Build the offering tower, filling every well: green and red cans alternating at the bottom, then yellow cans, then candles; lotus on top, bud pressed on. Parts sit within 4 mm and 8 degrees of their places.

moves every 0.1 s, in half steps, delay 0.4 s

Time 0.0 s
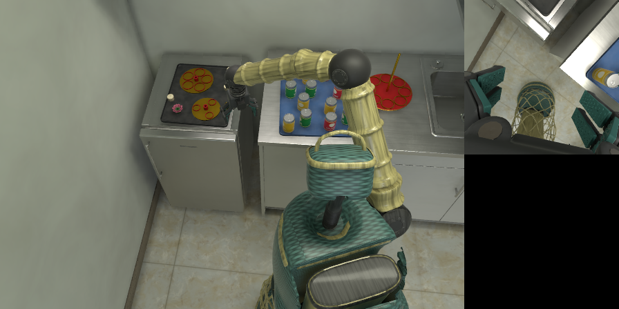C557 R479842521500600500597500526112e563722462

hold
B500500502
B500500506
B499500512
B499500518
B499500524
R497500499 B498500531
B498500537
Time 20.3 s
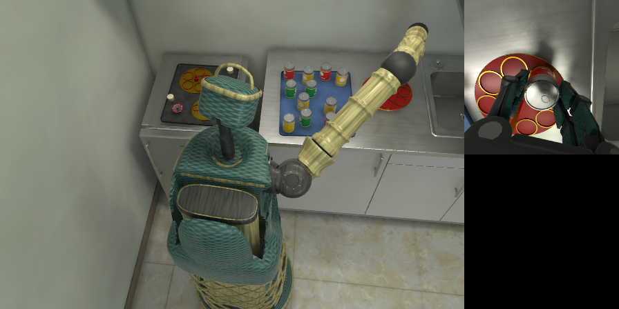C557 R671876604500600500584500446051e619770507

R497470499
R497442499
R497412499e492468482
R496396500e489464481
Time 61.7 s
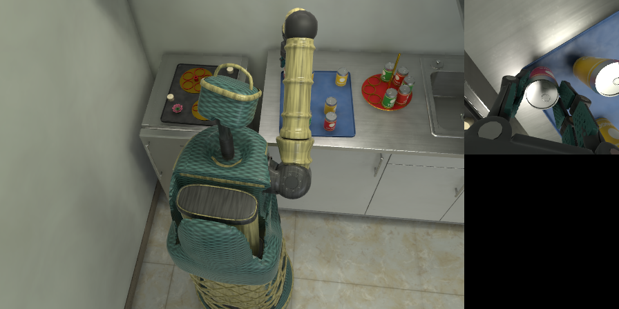C557 R539880626500600500561500421050e537743535

R523410496
R549428494
R573446487500502500500
R593468483
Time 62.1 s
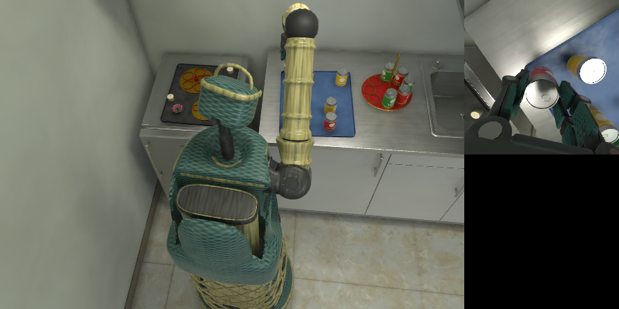C557 R539864626500600501561500421050e537736528

R604484482500502500500
R608496481498504501500
R607502482
R607504482499504498500e562510489
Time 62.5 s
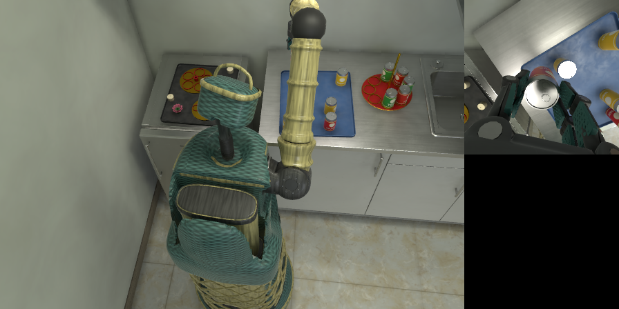C557 R549849625500600501561500421050e542730520

R608502481
R608502481
R608504481500504500500
R607504482
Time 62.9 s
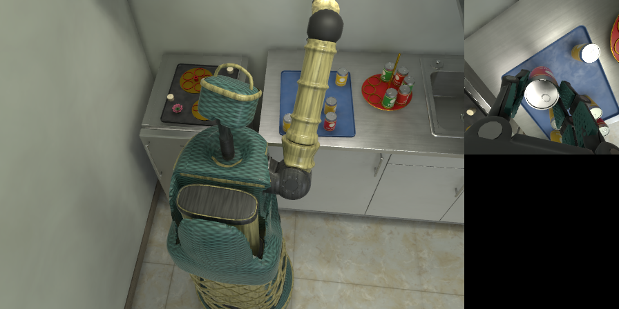C557 R572847621499600500559501419050e555730517

R607504482501504497500
R608504481
R606506481500502500500e560524490
R606512481500504500500e561530491
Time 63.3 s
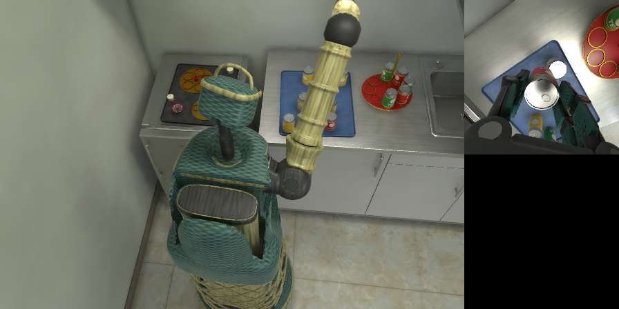C557 R595848617499600500557500418050e569733514

R604522482e557534496
R590540485e549538503
R573552487e543540508
R546564493e533538514
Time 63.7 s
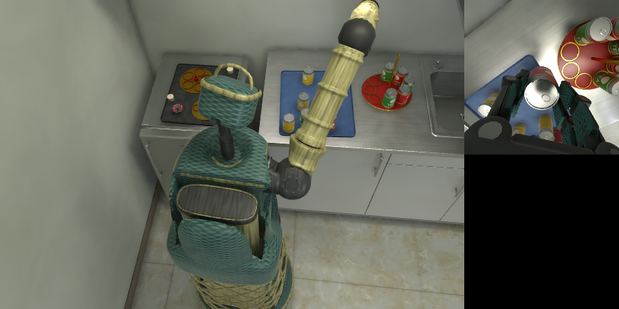C557 R619849613499600500555500417050e581738512

R521568497e521534518
R505566497e512528518
R497552499e508522514
R496528500
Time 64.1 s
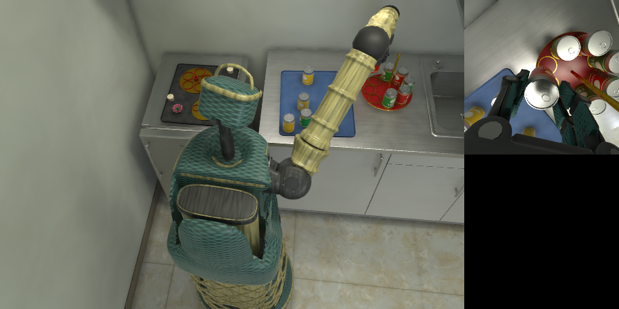C557 R639858609499600500554500416050e593746512

R497506499
R497496499500502500500
hold
hold
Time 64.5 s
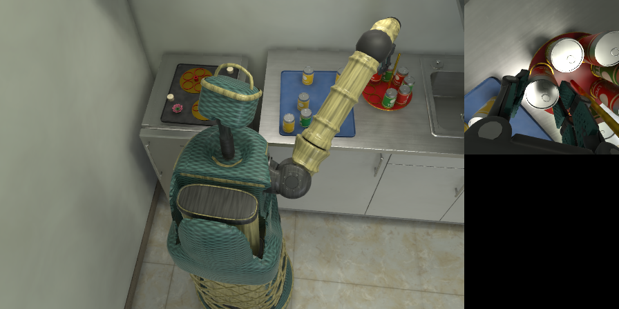C557 R642872609500600500554500416050e596753516

R500506500
R502512499
R500512500
R498510501
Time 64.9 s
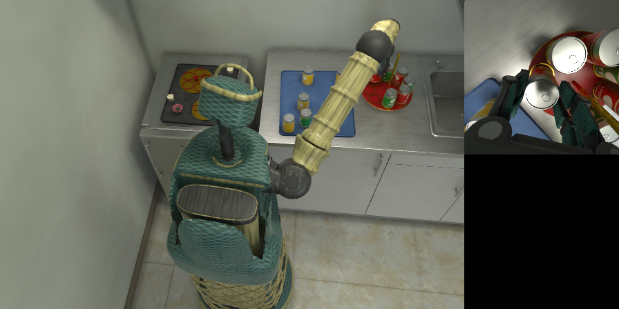C557 R642873609500600500554500416050e596753516

hold
R499500498500500500515
R499498498
hold
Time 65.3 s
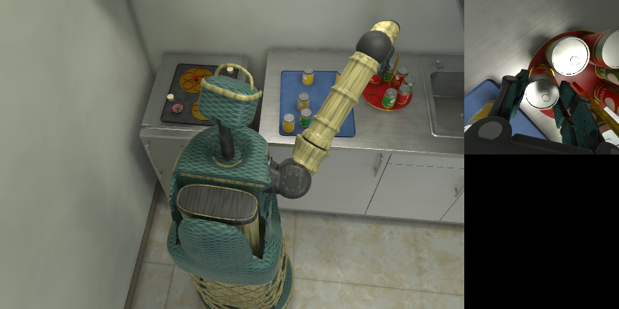C557 R643875609500600500554500416050e597754517

hold
R498494501
R498472501
R496450500
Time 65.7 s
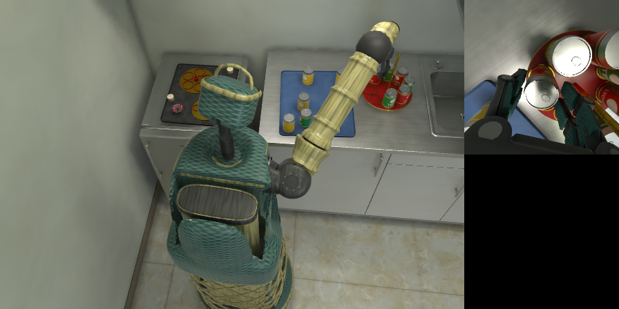C557 R642876609500600500554500416059e597755517

R489442504502498499500
R477448508
R456470508499496498500
R437492502497494499500
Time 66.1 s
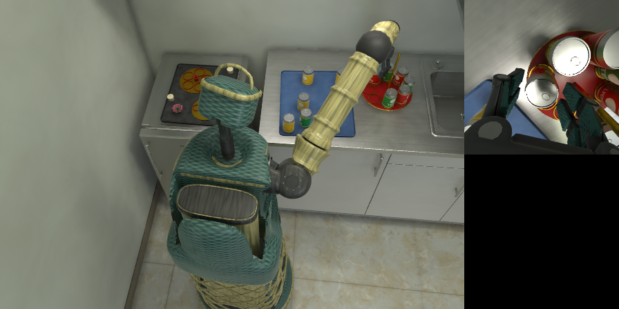C557 R643874609500600500554500416065e596754517

R420500483498492501500
R411502458500490500500e472450470
R408502441500490500500
R410502436501490502506
